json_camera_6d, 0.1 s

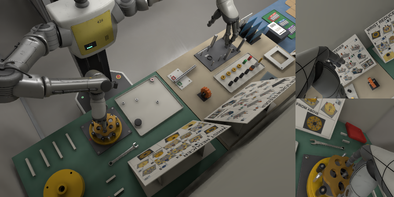R -215 109 994, -4 48 88, 6 88 -47, 52, tips 11 5 134, 17 98 135, 7 48 68, -11 47 61. L 308 -286 865, -4 46 89, -60 -72 35, 104, tips 9 10 133, 25 -112 135, 7 -113 135, -11 -113 131. Base. Camera 1025, 4 -46 -88
{"right": {"position": [-0.215, 0.109, 0.994], "rotation": [0.997, -0.031, 0.064, 0.058, 0.879, -0.473], "gripper": 0.052, "thumb": [0.011, 0.005, 0.134], "index": [0.017, 0.098, 0.135], "middle": [0.007, 0.048, 0.068], "ring": [-0.011, 0.047, 0.061]}, "left": {"position": [0.308, -0.286, 0.865], "rotation": [-0.799, 0.516, -0.308, -0.600, -0.721, 0.347], "gripper": 0.104, "thumb": [0.009, 0.010, 0.133], "index": [0.025, -0.112, 0.135], "middle": [0.007, -0.113, 0.135], "ring": [-0.011, -0.113, 0.131]}, "base": [0.000, 0.000, 0.000]}

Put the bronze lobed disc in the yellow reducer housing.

{"right": {"position": [-0.216, 0.111, 0.998], "rotation": [0.998, -0.022, 0.062, 0.049, 0.877, -0.478], "gripper": 0.037, "thumb": [0.022, 0.052, 0.125], "index": [0.021, 0.045, 0.123], "middle": [0.007, 0.048, 0.069], "ring": [-0.011, 0.046, 0.061]}, "left": {"position": [0.308, -0.287, 0.865], "rotation": [-0.799, 0.517, -0.307, -0.600, -0.721, 0.348], "gripper": 0.104, "thumb": [0.009, 0.010, 0.133], "index": [0.025, -0.112, 0.135], "middle": [0.007, -0.113, 0.135], "ring": [-0.011, -0.113, 0.131]}, "base": [0.000, 0.000, 0.000]}
